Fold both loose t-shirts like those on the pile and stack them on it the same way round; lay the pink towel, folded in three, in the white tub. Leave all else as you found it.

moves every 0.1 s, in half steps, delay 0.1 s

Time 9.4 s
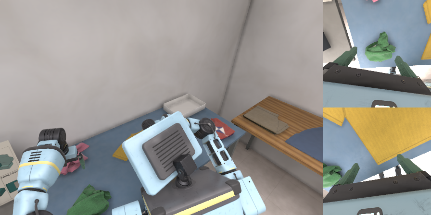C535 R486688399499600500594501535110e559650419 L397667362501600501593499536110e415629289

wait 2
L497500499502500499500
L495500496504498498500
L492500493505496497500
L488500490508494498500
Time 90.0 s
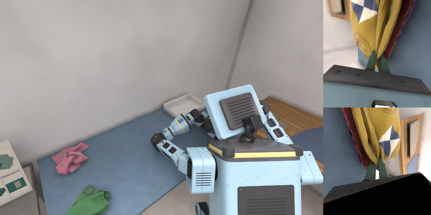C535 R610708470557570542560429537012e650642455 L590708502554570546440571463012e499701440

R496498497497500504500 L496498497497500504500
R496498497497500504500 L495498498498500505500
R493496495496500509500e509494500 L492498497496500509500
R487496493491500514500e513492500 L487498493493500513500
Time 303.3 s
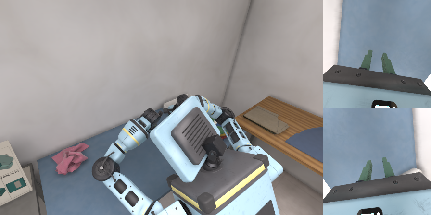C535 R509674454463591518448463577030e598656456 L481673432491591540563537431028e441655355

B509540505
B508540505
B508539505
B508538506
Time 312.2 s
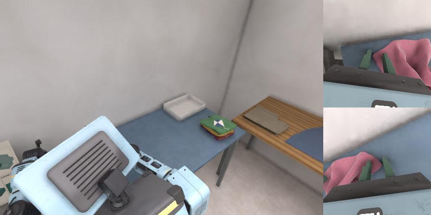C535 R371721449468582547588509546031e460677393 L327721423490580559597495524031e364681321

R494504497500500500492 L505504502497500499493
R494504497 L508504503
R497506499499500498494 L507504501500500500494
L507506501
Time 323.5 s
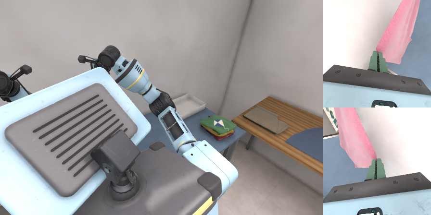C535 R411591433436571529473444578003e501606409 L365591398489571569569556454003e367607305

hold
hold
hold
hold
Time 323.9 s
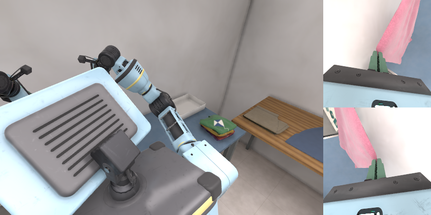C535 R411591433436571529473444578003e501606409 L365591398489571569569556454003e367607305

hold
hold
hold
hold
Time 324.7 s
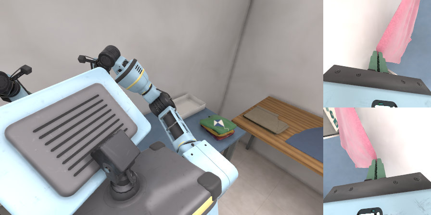C535 R411591433436571529473444578003e501606409 L365591398489571569569556454003e368607305

B497485500
B496482500
B496479500
B496476500
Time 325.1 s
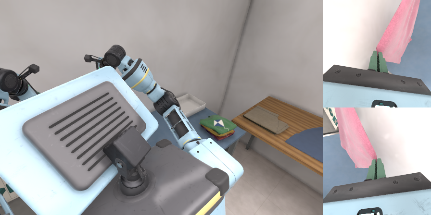C535 R417591436436571529473444578003e507606412 L371591401489571569569556454003e373607308

B495473500
B495470500
B494468500
B494467499
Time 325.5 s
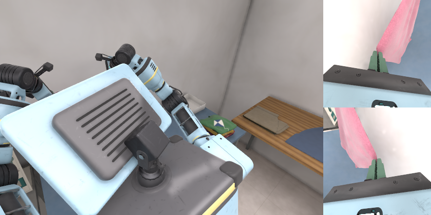C535 R427591442436571529473444578003e517606418 L381591406489571569569556454003e384607314

B494465499
B494463500
B493462500
B493462500
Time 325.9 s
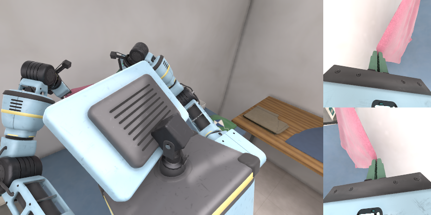C535 R441591449436571529473444578003e531606425 L395591414489571569569556454003e397607321

B493461500
B493461500
B493461500
B493462500
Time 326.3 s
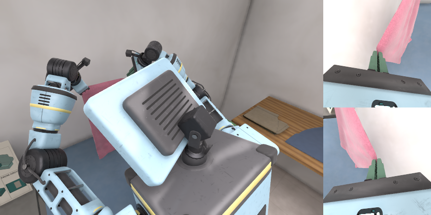C535 R457591457436571529473444578003e547606433 L410591422489571569569556454003e413607329

B493463500
B493464499
B494466499
B494468500
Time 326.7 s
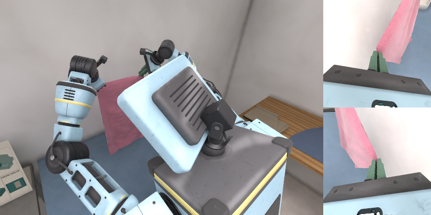C535 R471591464436571529473444578003e561606440 L425591429489571569569556454003e427607336

B495470500
B495473500
B495475500
B496479500
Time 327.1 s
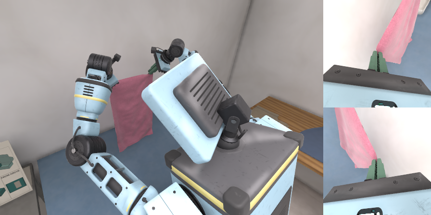C535 R483591471436571529473444578003e573606446 L437591436489571569569556454003e439607343

B497482500
B498485500
B498488500
B498492500
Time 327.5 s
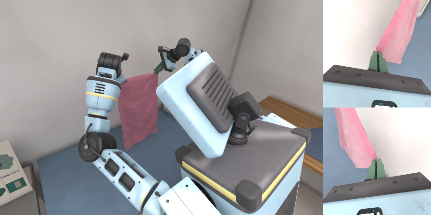C535 R491591475436571529473444578003e581606450 L445591439489571569569556454003e447607346

B499496500
hold
hold
hold
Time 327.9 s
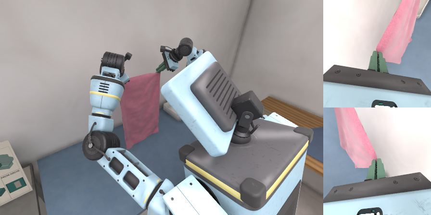C535 R493591475436571529473444578003e583606451 L447591440489571569569556454003e449607347

hold
hold
hold
hold
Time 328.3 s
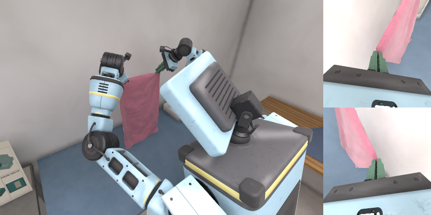C535 R493591476436571529473444578003e583606451 L446591440489571569569556454003e448607347

hold
hold
hold
R500500500
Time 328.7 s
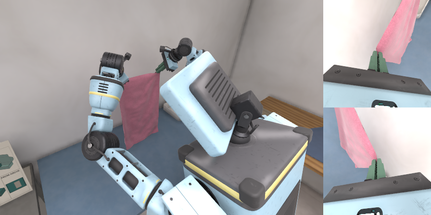C535 R493591476436571529473444578003e583606451 L446591440489571569569556454003e448607347

hold
hold
hold
hold
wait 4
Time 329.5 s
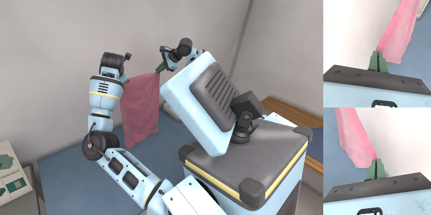C535 R493591476436571529473444578003e583606451 L446591440489571569569556454003e448607347

hold
hold
R485502523503502501500 L484502522501498502500
R471506544504502503500 L468506542504498503500
R468512551505502504500 L464512548505498504500
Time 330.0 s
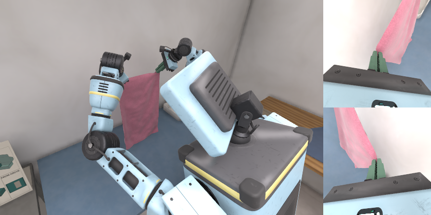C535 R492591477436571530473443578003e582605451 L445591442488571569569556454003e449606348

R472516546505504504500 L469514541505496506500
R478518536506504503500 L476514533507496505500
R484518526506502503500 L482518525506498503500
R489522517506502503500 L486522516505498504500
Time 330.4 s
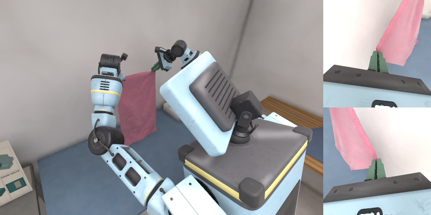C535 R485594487435568533477440577003e578605449 L439594451485568572568560458003e452606352

R492526511505502504500 L492526511505496504500
R498532505504502503500 L498532501
R504536498 L504536495
R507540492 L506540490
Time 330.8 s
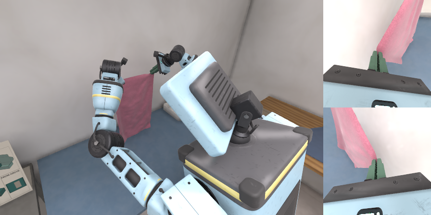C535 R483600489434565536479437575003e579610450 L437600454482565573567563461003e451611352

R511540486 L509542486
R517534480497500499500 L517534480499502498500
R524524472496498497500 L523524470496502497500
R532518461495498496500 L531518459495504496500
